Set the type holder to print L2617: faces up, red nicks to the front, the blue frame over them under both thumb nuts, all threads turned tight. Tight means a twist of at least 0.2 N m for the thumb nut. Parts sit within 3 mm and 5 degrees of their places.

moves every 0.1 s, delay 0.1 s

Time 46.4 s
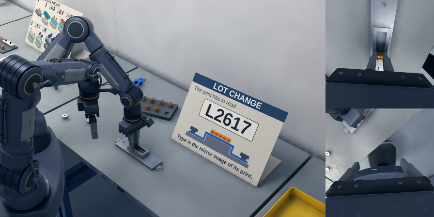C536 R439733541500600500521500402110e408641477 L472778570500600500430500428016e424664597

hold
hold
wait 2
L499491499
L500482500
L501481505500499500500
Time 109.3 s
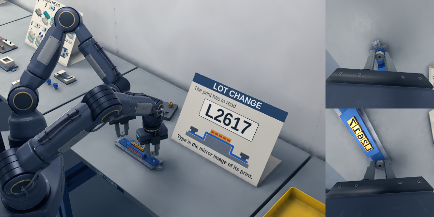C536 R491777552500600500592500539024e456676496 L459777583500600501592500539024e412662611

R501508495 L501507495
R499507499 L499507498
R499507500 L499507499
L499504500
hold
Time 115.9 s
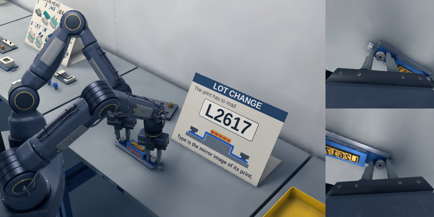C536 R492782550500600500598500479032e454675501 L460782581500600500598500479032e416667615

R499499499500446500500 L499499499500447500500
R499499500500445500500 L499499499500446500500
R500500499500447500500 L499500499500446500500e503489477
R499500499501447500500 L498500500500447500500e504486465
R499499499501451500500 L499499499500451500500e504484455
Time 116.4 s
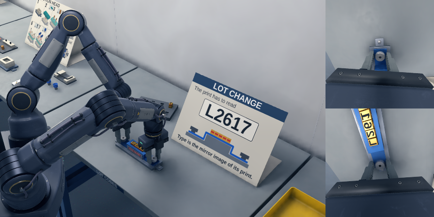C536 R492782550500600500573500568032e459679494 L460782581500600500573500569032e417662606

R499499499500454500500 L499499499501454500500
R499499500500466499500 L500499500501466500500
R499500500500482500500 L500498500500483499500
hold
R500500500500500500500 L499500501500500500500
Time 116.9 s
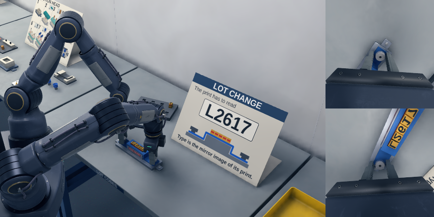C536 R492782550500600500522500597032e462682490 L460781581500600500523500597032e418656586

R500499500500501499468 L499500500501500500468
R499499499
L499499499500500500500
hold
hold
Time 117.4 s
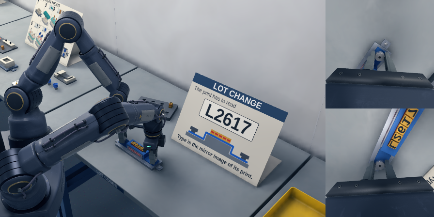C536 R492782550500600500523500597025e461682490 L460782581500600500523500597024e418656585

hold
R499500499500512500500 L499499499500512500500e501501497
R499500499500533500500 L499499499500533500500e501501497
R499500499500549500500 L499500499500549500500
R499500499500555500500 L499500499500555501500
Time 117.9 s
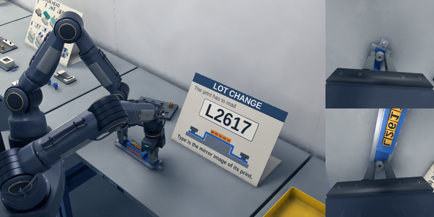C536 R492782550500600500551500586024e461681491 L460782581500600501550499586024e418656584

R499500499500556500500 L499500499500556501500
R499500499500555500500 L499500499500556500500
R499500499500556500500 L499500499500557500500
R499500499500556500500 L499500499500556501500
R499500499500556500500 L498500499500556501500
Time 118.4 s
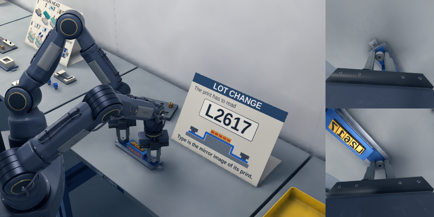C536 R492782550500600500600500504024e456677498 L460782581500600501600500504024e418657593

R498500498500555500500 L498500499500555501500
R498500499500556500500 L498500499500556501500
R498500499500556500500 L498500499500556501500e500509522
R498500499500556500500 L498500499500557501500
R498500499500556500500 L498500499500557501500
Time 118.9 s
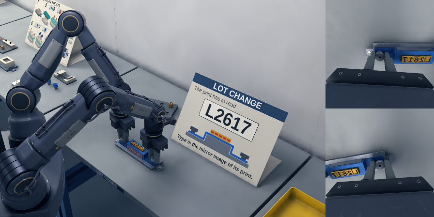C536 R492782550500600500558500418024e451674505 L460782581501600500558500419024e417661602

R497499499500556500500 L498500499500556501500
R497500499500555500500 L497500499501555501500
R497500499500556500500 L497500499501556500500
R497500500500555500500 L497500500501555501500e500512518
R497500500500555500500 L497500500501555501500
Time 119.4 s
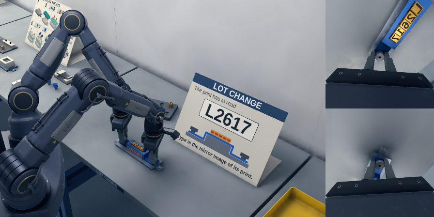C536 R492782550500600500462500407024e445672513 L460782581501600500463500407024e417665611

R497499500500555500500 L497500500500556501500
R498499500500555500500 L498500500500555501500
R498499500500555500500 L498500500501555500500
R498500500500556500500 L498500500501556500500
R498500501500555500500 L498500500500556500500
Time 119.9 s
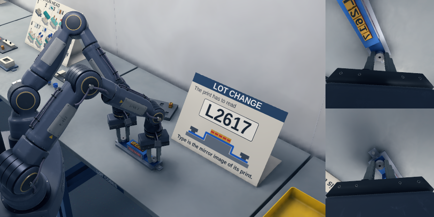C536 R492782550500600500402500482024e438673521 L460782581500600500402500482024e416670619

R498500501500555500500 L498500500500555500500e500513515
R498499501500556500500 L498500500501556500500
R499499501500556500500 L498500500501556500500
R499500501500555500500 L499500500500556500500
R499499501500542500500e488512518 L499500500500542500500
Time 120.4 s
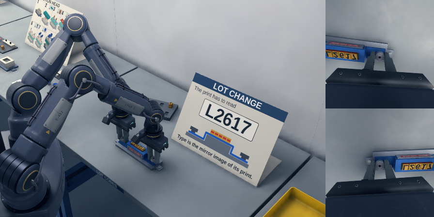C536 R492782550500600500431500573024e432676530 L460782581500600500431500573024e416676625

R499499500500522500500 L499500500500522500500
R499499500500507500500
hold
hold
R499499500500499500510 L499500500500500500510
R499499500500499500508 L499500500500500500508
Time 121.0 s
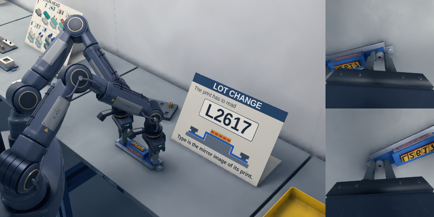C536 R492782550500600500456500590024e429678535 L460782581500600500455500589024e416678627

hold
hold
hold
hold
R499500499500488500500 L499499499500488500500
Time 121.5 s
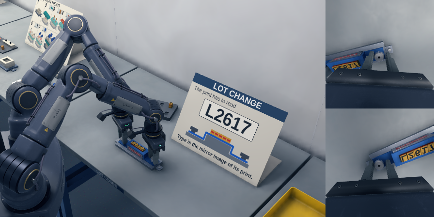C536 R492782550500600500455500590032e429678535 L460782581500600500455500589032e416678627

R499500499500467500500 L499499499500467500500e502496495
R500499499500451500500 L500499499500451500500
R500499499501445500500 L500499498501445500500
R500499498501444500500 L500499499501444500500
R500499498500444499500 L499498499500444500500e500491490
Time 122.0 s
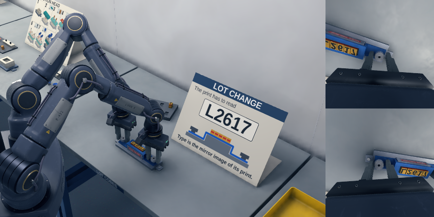C536 R492782550500600500408500540032e433676530 L460782581500600500408500540032e416675624

R499499499500445499500 L499498499500444500500
R498500500500444500500 L499499499500443500500
R500499499500443500500 L500499499500444500500
R500499499500444500500 L499499499500445500500
R499499499500445500500 L499500499500445500500e502492488
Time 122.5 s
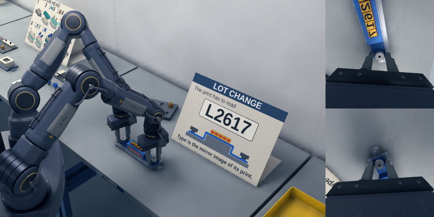C536 R492782550500600500417500444032e439673522 L460782581500600500417500444032e416669617

R499499499500446500500 L499500499500445500500
R499499499500445500500 L499499499500445500500
R500499499500444500500 L500499499501444500500
R499500499500445500500 L499499499501444500500
R499500499500444500500 L499499499500444500500e501494486
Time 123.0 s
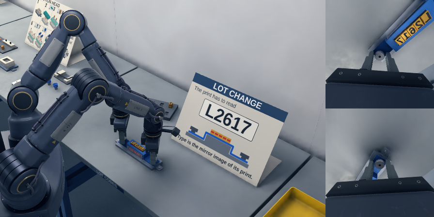C536 R492782550500600500502500400032e445672513 L460782581500600500502500400032e417664610

R499499499500445500500 L499499499500445499500
R500499499500444500500 L499499500500444500500
R499499500500445500500 L500499499500445500500
R499500499500444500500 L500499500500443500500
R499499499500444500500 L499499499500444499500
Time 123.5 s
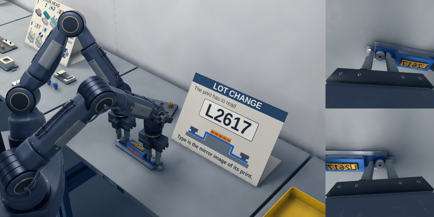C536 R492782550500600500585500448032e451674504 L460782581500600500585500448032e417660601

R499499499500445500500 L499499499500445499500e502495484
R499499500500444500500 L499499499500445500500
R499500500500444500500 L499500500500444500500
R499500499500444500500 L499500500500444500500
R499499499500446500500 L499499499500445500500
